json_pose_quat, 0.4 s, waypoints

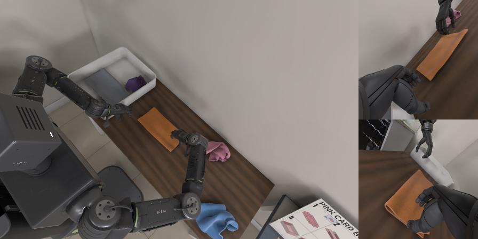R 523 -124 849, 0 8 -100, -3 100 8, 41, tips 12 12 104, 18 66 105, 3 67 105, -11 67 102, -23 68 92. L 393 167 888, 10 -2 -99, -97 23 -10, 45, tips 12 -10 104, 18 -68 105, 3 -68 105, -11 -69 102, -24 -70 92. Base. Camera 188 -304 1828, 40 24 -89, 70 -70 13
{"right": {"position": [0.523, -0.124, 0.849], "rotation": [0.002, 0.016, -0.999, -0.040], "gripper": 0.041, "thumb": [0.012, 0.012, 0.104], "index": [0.018, 0.066, 0.105], "middle": [0.003, 0.067, 0.105], "ring": [-0.011, 0.067, 0.102], "little": [-0.023, 0.068, 0.092]}, "left": {"position": [0.393, 0.167, 0.888], "rotation": [0.033, -0.619, 0.784, -0.040], "gripper": 0.045, "thumb": [0.012, -0.010, 0.104], "index": [0.018, -0.068, 0.105], "middle": [0.003, -0.068, 0.105], "ring": [-0.011, -0.069, 0.102], "little": [-0.024, -0.070, 0.092]}, "base": [0.000, 0.000, 0.000]}

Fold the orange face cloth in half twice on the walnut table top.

{"right": {"position": [0.523, -0.125, 0.832], "rotation": [0.002, 0.020, -0.999, -0.039], "little": [-0.023, 0.069, 0.092]}, "left": {"position": [0.389, 0.167, 0.887], "rotation": [0.038, -0.613, 0.788, -0.044], "gripper": 0.046, "thumb": [0.013, -0.011, 0.104], "index": [0.018, -0.067, 0.105], "little": [-0.023, -0.070, 0.092]}}
